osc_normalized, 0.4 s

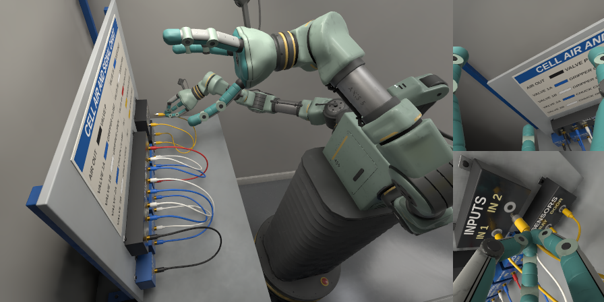R 707 -444 1072, 82 0 -57, -57 0 -82, 0, tips 0 -1 146, 5 6 148, -5 6 149. L 655 40 1535, 98 0 -17, 0 -100 0, 142, tips 0 82 147, 71 -41 147, -71 -41 147. Base. Camera 675 392 1732, -20 -64 -74, -97 21 8

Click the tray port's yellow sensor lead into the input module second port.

[0.001, 0.003, -0.006, -0.010, -0.003, -0.001, 0.07, 0.000, 0.000, 0.000, 0.000, 0.000, 0.000, 0.000, 0.000, 0.000, 0.000, 0.000, 0.000, 0.000, 0.000, 0.000, -1.00, 0.000, 0.000, 0.000, 0.000, 0.000, 0.000, 0.000, 0.000, 0.000, 0.000, 0.000, 0.000]
